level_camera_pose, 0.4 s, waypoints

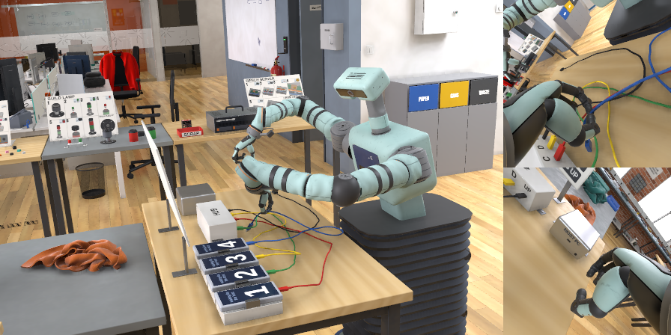R -60 565 2000, 1 100 0, -96 0 -28, 14, tips 14 21 90, 14 58 91, 6 36 62. L 11 622 1597, 0 100 0, -27 0 -96, 0, tips 16 -32 91, 19 -43 92, 5 -38 53. Base. Camera 696, -2 28 96, 100 5 0
R485641750501600500404500472014t500500500i500500500m500500500 L503656649500600500473500404000t500500500i500500500m500500500 B500500500

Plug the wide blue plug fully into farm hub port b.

L503648648500600500476500403000t499492496i498507496
